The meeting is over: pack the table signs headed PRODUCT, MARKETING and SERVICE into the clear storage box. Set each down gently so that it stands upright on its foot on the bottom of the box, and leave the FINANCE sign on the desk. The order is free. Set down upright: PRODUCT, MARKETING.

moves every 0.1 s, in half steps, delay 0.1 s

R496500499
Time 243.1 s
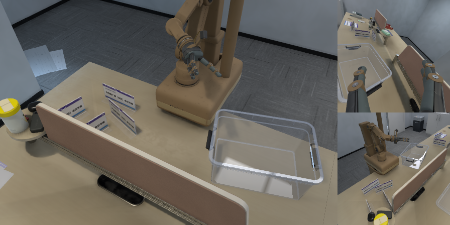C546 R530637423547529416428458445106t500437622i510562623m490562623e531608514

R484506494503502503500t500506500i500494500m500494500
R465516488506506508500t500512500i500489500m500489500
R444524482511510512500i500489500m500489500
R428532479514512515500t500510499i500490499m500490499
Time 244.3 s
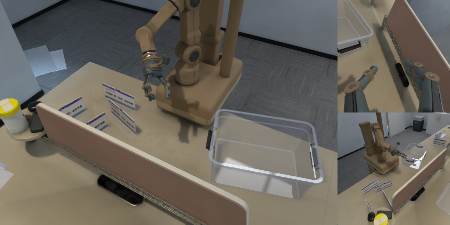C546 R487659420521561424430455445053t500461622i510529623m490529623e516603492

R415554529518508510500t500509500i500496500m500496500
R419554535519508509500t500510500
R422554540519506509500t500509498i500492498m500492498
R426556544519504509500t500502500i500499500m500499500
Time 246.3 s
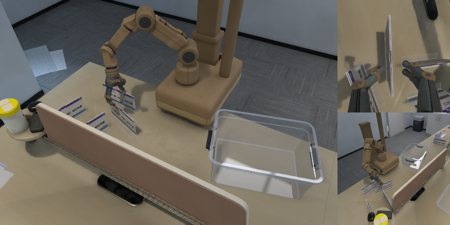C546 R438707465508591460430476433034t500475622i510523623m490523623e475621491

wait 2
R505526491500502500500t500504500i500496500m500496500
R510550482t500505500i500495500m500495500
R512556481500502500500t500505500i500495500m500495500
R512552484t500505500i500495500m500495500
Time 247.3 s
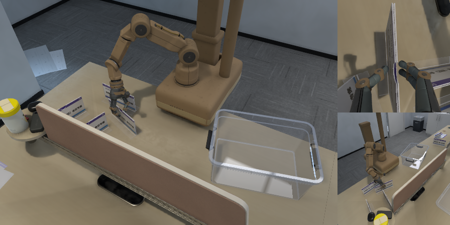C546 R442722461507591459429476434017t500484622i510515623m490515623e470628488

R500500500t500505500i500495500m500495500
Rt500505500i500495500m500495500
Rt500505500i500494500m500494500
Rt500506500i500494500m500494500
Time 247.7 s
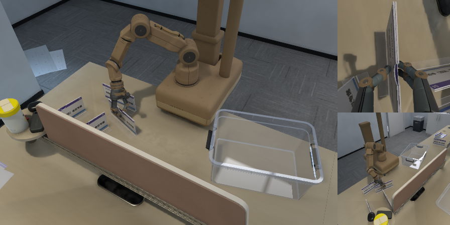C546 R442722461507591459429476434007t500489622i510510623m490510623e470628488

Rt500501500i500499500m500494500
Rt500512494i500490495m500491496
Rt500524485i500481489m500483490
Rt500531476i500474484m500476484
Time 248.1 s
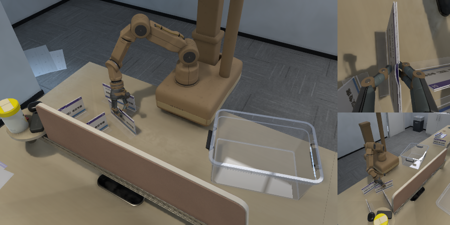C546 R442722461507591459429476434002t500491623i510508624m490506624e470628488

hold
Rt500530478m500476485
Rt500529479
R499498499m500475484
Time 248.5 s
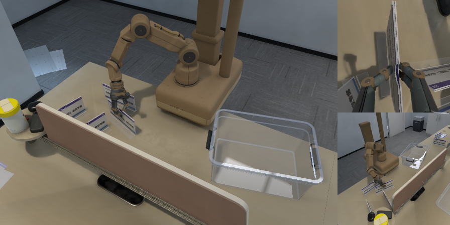C546 R442722461507591459429476434000t500494621i510507623m490506623e470628488

R499484499
R499466499
R499442499
R501422496501500499500
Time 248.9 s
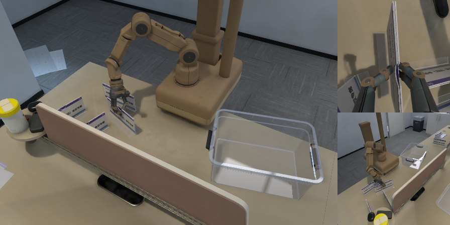C546 R442718461507591459429476434000t500494621i510507623m490506623e472626488

R502408486501498499500
R501402474501496499500
R504408456500496497500
R508416440500494497500
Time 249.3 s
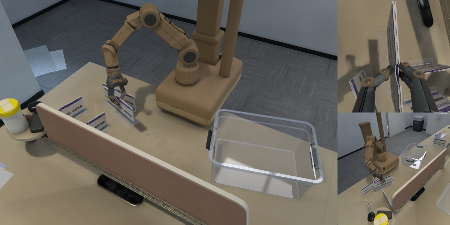C546 R442699458508592461430477432000t500494621i510507623m490506623e481616487

R512428426499492499500
R519440415499490499500
R525454408499490499500
R534464404499490499500
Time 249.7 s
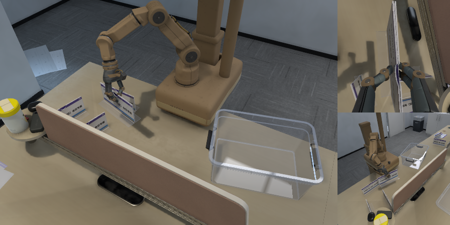C546 R445683443511592462434478429000t500494621i510507623m490506623e486613482

R542472404499490499500
R548480406499490499500
R555486410499490499500
R560490414499490499500t500528480i500474484
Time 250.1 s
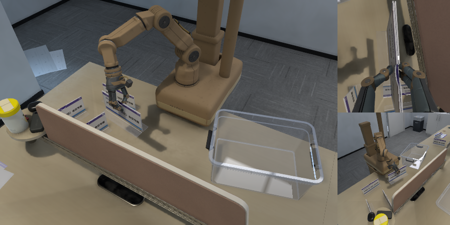C546 R455676422514592463439478424000t500494621i510507623m490506623e490614473

R567494418499488499500
R572496422497488500500
R576498426497490500500
R581500433499490499500
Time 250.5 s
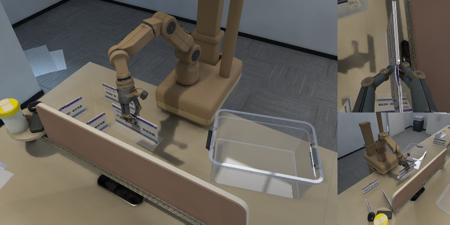C546 R470674404516592464446478419000t500494621i510507623m490506623e494615465

R584500438499490499500
R589500442497490497500
R592502448497490497500
R594502455499490499500
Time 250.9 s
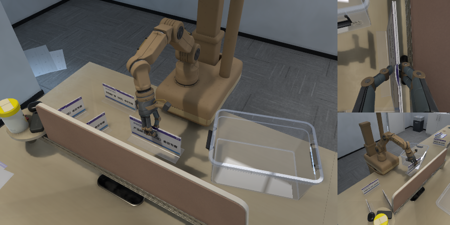C546 R489674391519592465452478415000t500494621i510507623m490506623e501617458

R597500460499490499500
R598500464499490499500
R600500471499490499500
R603500477499490499500
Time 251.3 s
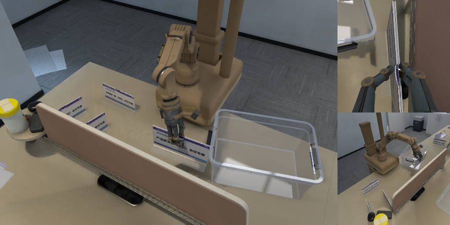C546 R510674382521592467458478412000t500494621i510507623m490506623e509620453

R605502484500490497500
R604502491500490497500
R605500496499490499500
R605500502499490499500
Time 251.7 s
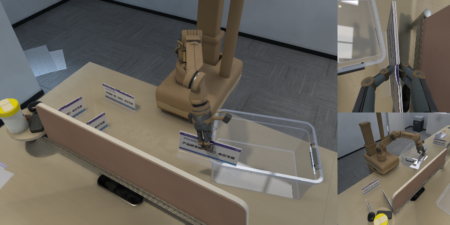C546 R533674378524592468464478409000t500494621i510507623m490506623e518622450

R605500508500492497500
R604500512500492497500t500528481m500474483
R605502518500490497500
R602502523499490499500
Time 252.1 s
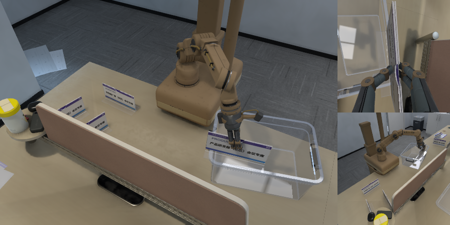C546 R557674380526592470469478407000t500494621i510507623m490506623e529625449

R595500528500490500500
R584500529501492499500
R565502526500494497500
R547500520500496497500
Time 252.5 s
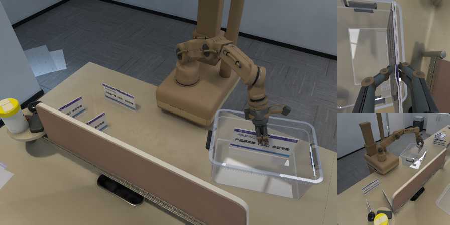C546 R578674385527592471476478406000t500493621i510507623m490505623e539629449

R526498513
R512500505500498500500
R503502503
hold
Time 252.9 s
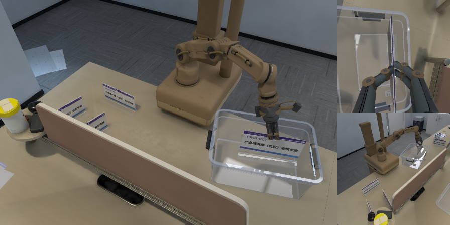C546 R585674388528592472477478405000t500496620i510504622m490503622e542631450

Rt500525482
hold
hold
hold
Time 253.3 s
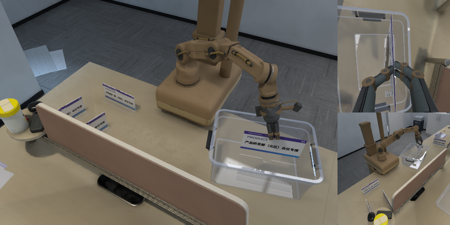C546 R586674388528592472478478405000t500496620i510504622m490503622e543631450

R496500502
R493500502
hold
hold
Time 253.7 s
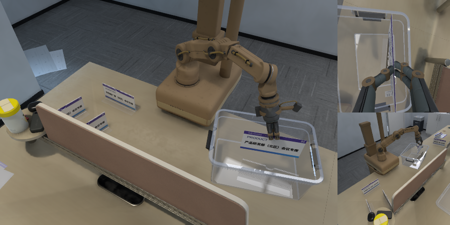C546 R585674388528592472478478405000t500496620i510504622m490503622e542631450

hold
R501508499501504496500
R505518494501508493500
R509530490502510491500
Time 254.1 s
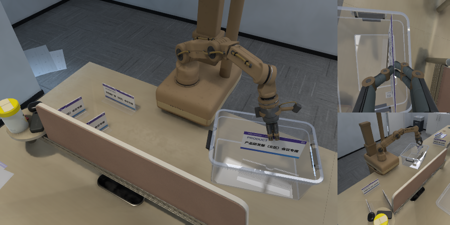C546 R586676388529591472475479405000t500496620i510504622m490503622e542631450

R511536488504512490500
R508540488502512491500
R506538490501510493500
R504534496502506494500
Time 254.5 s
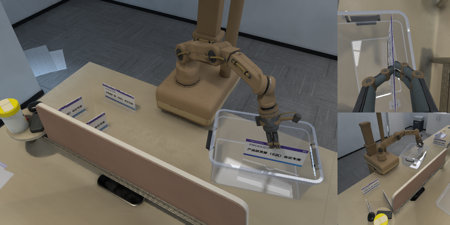C546 R588684385532590471466482408000t500496620i510504622m490503622e543634448

R501526499501504496500
R499518499
R497510500
hold
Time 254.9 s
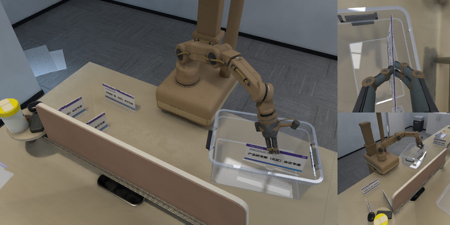C546 R589689385534589471463484408000t500496620i510504622m490503622e543636448

hold
hold
hold
Rt500525483
R499498501
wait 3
R496502502
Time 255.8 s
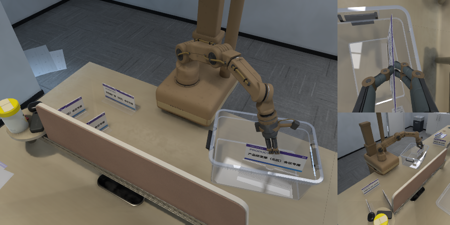C546 R589689385534589471464484408000t500496620i510504622m490503622e543635448

R496504502500498500500
R496506502
R497506500
R497504500
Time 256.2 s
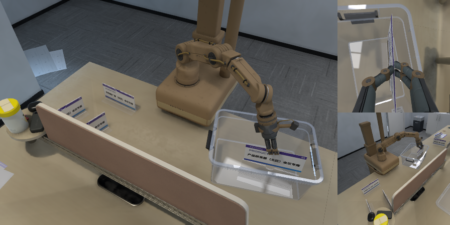C546 R589690385534590471464484408000t500496620i510504622m490503622e543635448

R496504502
hold
hold
R499500501
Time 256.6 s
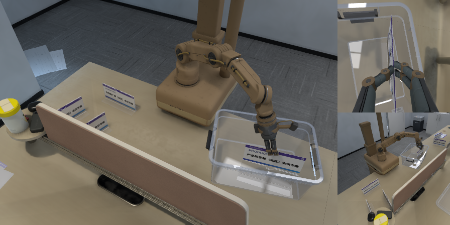C546 R589691385534590471464484408000t500496620i510504622m490503622e543635448

hold
hold
R497500500
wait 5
R496502502500502500500
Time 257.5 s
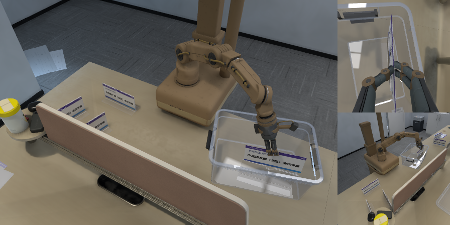C546 R589691385534590471464484408000t500496620i510504622m490503622e543636448

hold
R496504502
R496506502
R497506500
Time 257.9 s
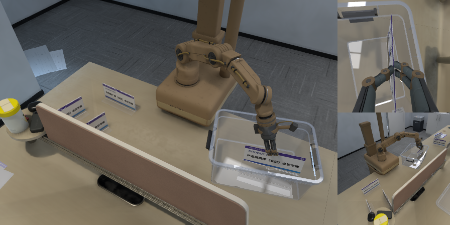C546 R589692385534590471464484408000t500496620i510504622m490503622e543635448

R497504500
Rt500524484i500476484
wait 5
R497502503
R496504502
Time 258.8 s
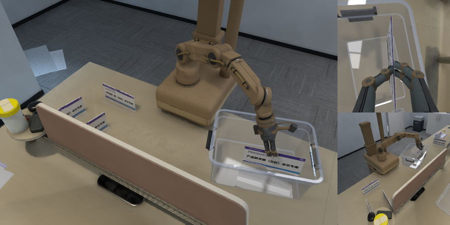C546 R589693385534590471464484408000t500496620i510504622m490503622e543636448

R496506502
R497508500
R497508500
R497510500
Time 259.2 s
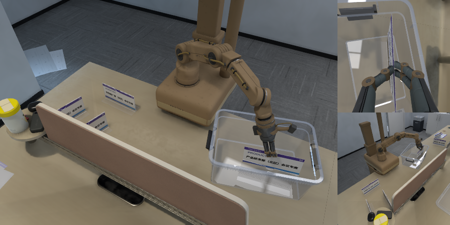C546 R589694385534590471464484408000t500496620i510504622m490503622e543636448

R499512501
R499510501499500501500
R499510501500500503500
hold
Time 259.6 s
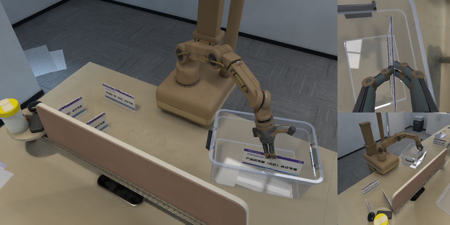C546 R589697385533590471464483408000t500496620i510504622m490503622e543636447

hold
hold
R497508500
R500516500500500503500
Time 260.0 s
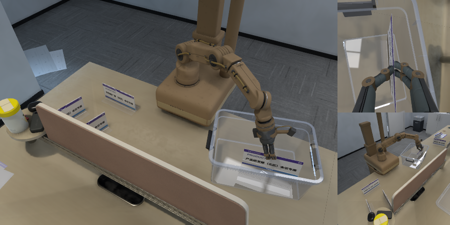C546 R589697385532590471464483408000t500496620i510504622m490503622e544637447

R501524499502500504500
R501528499503500505500
R500530500502500504500
R500532500502500504500
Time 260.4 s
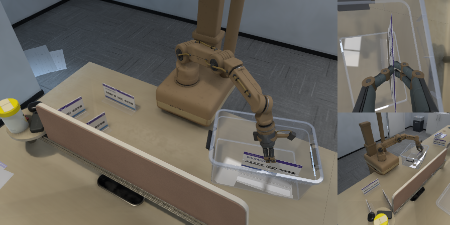C546 R590702385530591472464483408000t500496620i510504622m490503622e545642446

R500530500
R500526500500500503500
R499520501
R499516501
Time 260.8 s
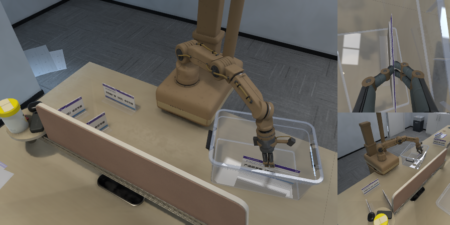C546 R590709384527592473465483408000t500496620i510504622m490503622e547648445

R497510500
R497506500
hold
hold
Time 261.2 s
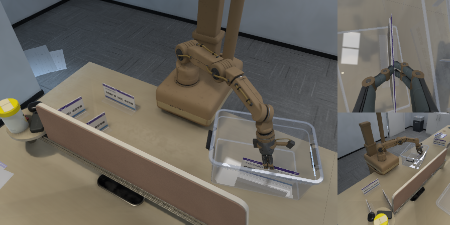C546 R590711384527592473465483408000t500496620i510504622m490503622e547650445

Rt500518489i500481489m500481488
Rt500507497i500493497m500493497
Rt500499500i500501500m500501500
Rt500499500i500501500m500501500
Rt500499500i500502500m500502500
Rt500498500i500502500m500502500
Rt500494500i500506500m500507500
Rt500487500i500511500m500514500
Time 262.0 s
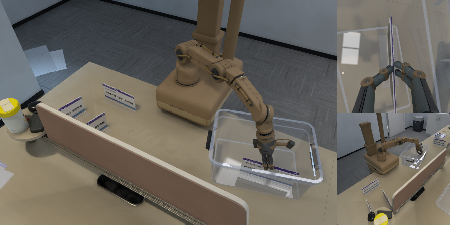C546 R590712384527592473465483408000t500492621i510507623m490507622e547650445

Rm500512500
Rt500493501m500508501
hold
hold
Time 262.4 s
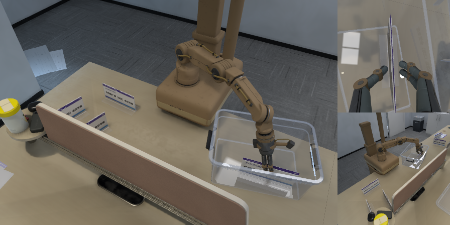C546 R590712384527592473465483408023t500481622i510517623m490519623e547650445

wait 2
R497488503
R497476503
R502476504
R505480507i500501500
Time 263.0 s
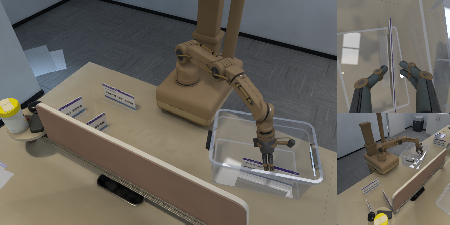C546 R590709384527592473465483408023t500481622i510518623m490519623e547648445

R512488513
R518496519
R514500515
R506504508
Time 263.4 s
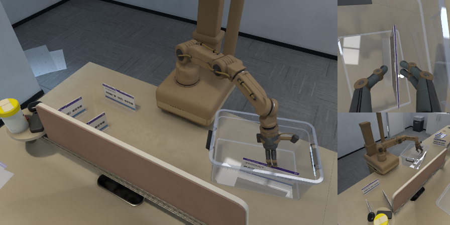C546 R593707387527592473465483408024t500481622i510519623m490519623e548646446

R500508503
R497512503
R496514502
R497514500
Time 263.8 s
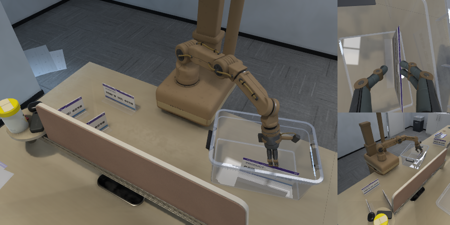C546 R595708388527592473465483408024t500481622i510519623m490519623e549647447

R497512500
R496510502
Rm500499500
hold
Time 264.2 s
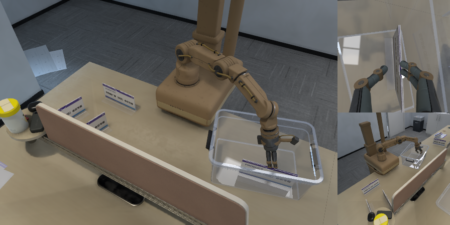C546 R595711388527592473465483408024t500481622i510519623m490519623e549648446

hold
R499502501
R500506500
hold
R497500500
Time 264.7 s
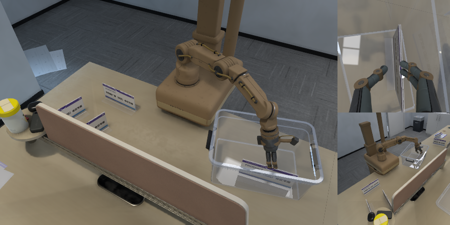C546 R595712388527592473465483408024t500481622i510519623m490519623e549649446

R496492502
R493486499
R485486492
R481494486499500501500
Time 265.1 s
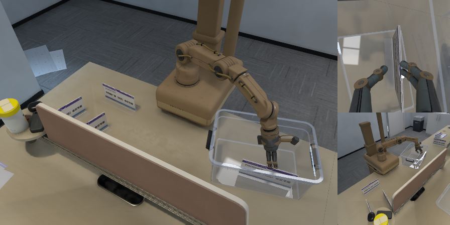C546 R595710387527592473465483408023t500481622i510519623m490518623e549648446

R482508484496500502500
R487520488495500503500
R491532495495500503500
R496540499493500502500
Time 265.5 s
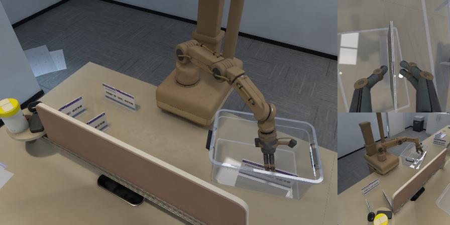C546 R591712384525592471465480408023t500481622i510519623m490518623e548650445

R496538502
R496532502496500502500
R497520500
R499510501
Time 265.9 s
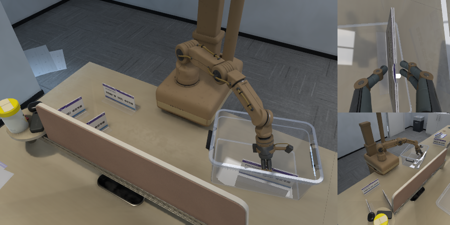C546 R591720384524591467466476409023t500481622i510519623m490518623e549652445

hold
hold
R496500502
hold
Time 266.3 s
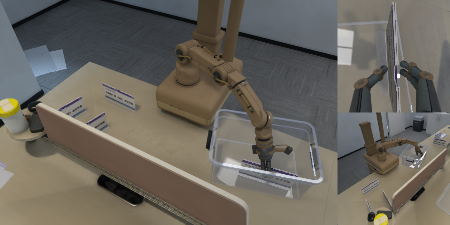C546 R591721384524591467466476409023t500481622i510519623m490518623e549653445

hold
Rt500503500i500498500m500497500
Rt500505500i500496500m500495500
Rt500505500m500495500
Rt500505500i500496500m500495500
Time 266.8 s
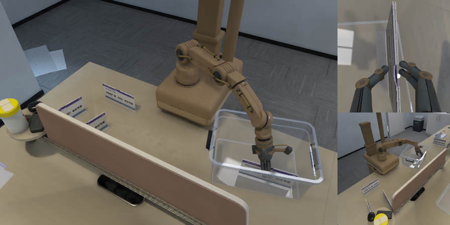C546 R591721384524591467466476409018t500484622i510517623m490515623e549653445

Rt500505500i500496500m500495500
Rt500505500i500496500m500495500
Rt500505500i500496500m500495500
Rt500505500i500496500m500494500
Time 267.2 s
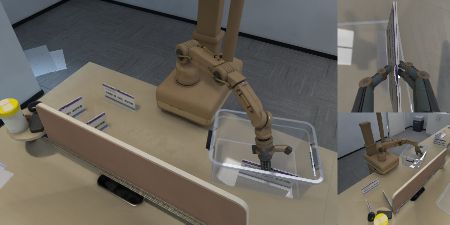C546 R591721384524591467466476409008t500489622i510513623m490510623e549653445

Rt500505500i500496500m500494500
Rt500501500i500496501m500499500
Rt500502499i500501500m500498499
Rt500514493i500491496m500488494
Rt500525484i500482490m500479488
Rt500531477i500475486m500473484
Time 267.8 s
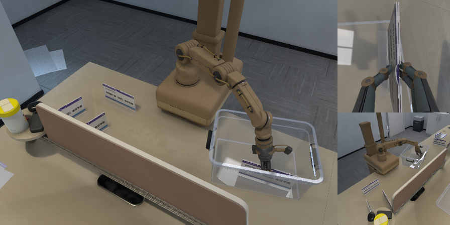C546 R591721384524591467466476409002t500492622i510510623m490507624e549653445

R497496500i500476486m500473484
R497492500t500528479
R497488503
R496482504500498500500
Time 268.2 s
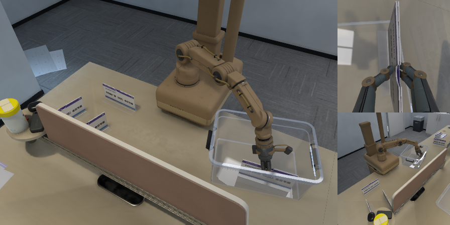C546 R591721384524591467466476409000t500495621i510508622m490507623e549653445

R496478507501494499500
R495478512501490499500
R495482514501488499500
R494488516503488500500
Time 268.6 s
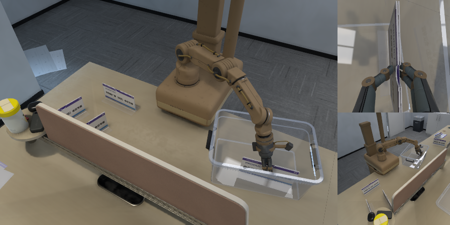C546 R591717385526591468469477408000t500495621i510508622m490506623e548648446

R495492514503488500500
R496496510501490499500
R496498507
R496498504500498500500
